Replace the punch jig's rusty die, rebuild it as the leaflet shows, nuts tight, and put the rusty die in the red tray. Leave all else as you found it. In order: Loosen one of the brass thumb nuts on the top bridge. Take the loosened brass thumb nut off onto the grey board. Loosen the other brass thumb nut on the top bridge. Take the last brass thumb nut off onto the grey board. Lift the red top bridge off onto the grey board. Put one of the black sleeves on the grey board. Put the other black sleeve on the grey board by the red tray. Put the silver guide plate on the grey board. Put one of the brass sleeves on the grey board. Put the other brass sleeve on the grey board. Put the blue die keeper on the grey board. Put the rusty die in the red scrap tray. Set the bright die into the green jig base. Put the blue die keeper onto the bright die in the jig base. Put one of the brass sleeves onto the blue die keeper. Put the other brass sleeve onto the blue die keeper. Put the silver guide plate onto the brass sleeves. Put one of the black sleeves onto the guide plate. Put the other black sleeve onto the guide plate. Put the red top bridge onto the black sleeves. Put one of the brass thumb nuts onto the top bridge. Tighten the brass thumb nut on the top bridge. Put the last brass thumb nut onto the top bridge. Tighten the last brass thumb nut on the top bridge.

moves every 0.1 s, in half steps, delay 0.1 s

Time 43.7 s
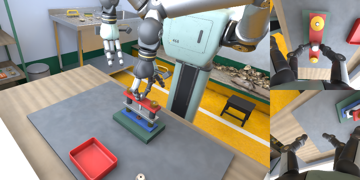C534 R480579431500600500539500408043t500469645i523603629m500529647r477603629e468493504 L517596385500600500433500426022t500521645i523398630m500482647r477398630e590500382

L504452502t500486495i500506505m500519492r500506505
L502424504i500506505r500506505
L502404502i500507505r500507505e510454536
L504400502i500507505m500519492r500507505e508452542
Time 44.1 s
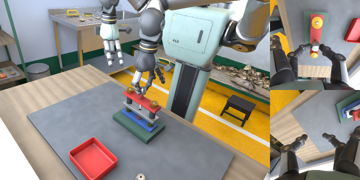C534 R480579431500600500539500408043t500469645i523603629m500529647r477603629e468493504 L518584385500600500433500426020t500520645i523406636m500483646r477406636e593493386

L506408500e506460538
L514432493i500505503r500505503e511472525
L527454482e523472519
L554466465e547470509
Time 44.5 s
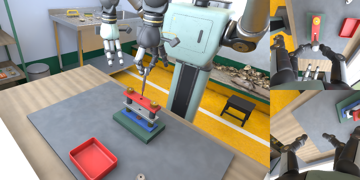C534 R479579431500600500539500408043t500469645i523603629m500529647r477603629e468493504 L520566383500600500433500426020t500520645i523414641m500483646r477414641e597485393

L577472452i500503501r500503501e566476494
L591480443e575488482
R508498496500502500500 L591488441i500503501r500503501e573496480
R519502479500514500500 L591492441i500504502r500504502e569498484
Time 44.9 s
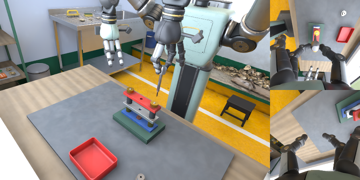C534 R480579431500600500539500408043t500469645i523603629m500529647r477603629e468493504 L535562373500600500433500426020t500520645i523417643m500483646r477417643e613481390

R534506458500526500500 L589496443i500505502r500505502e567500486
R547508439500536500500 L589498441500500500500e565502488
R554510427500544500500 L591500441e561506489
R558510423498546502500 L591500443e557512485
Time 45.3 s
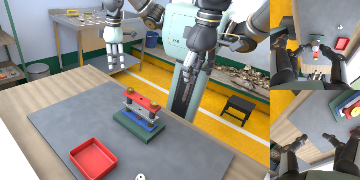C534 R487580421500600500518500402043t500469645i523603629m500529647r477603629e472493490 L554562360500600500433500426020t500520645i523422645m500483646r477422645e629482387

R558510425498546502500 L587500445e553514487
R558510427498546500500 L574502454e542510494
R554510429498544498500 L556500465
R545508439498538498500 L531498482
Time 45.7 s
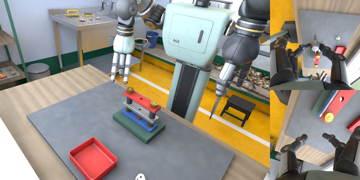C534 R500583403500600500484500401043t500469645i523603629m500529647r477603629e479496472 L572563348499600501433500426020t500520645i523422645m500483646r477422645e640484385

R532506456498528500500
R517502479498516500500
hold
hold
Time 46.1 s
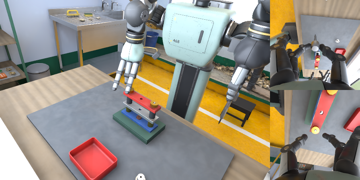C534 R506584395500600500466500406043t500469645i523603629m500529647r477603629e483498465 L574563346500600500433500426020t500520645i523422645m500483646r477422645e640484385

hold
L500498502
hold
L498498502
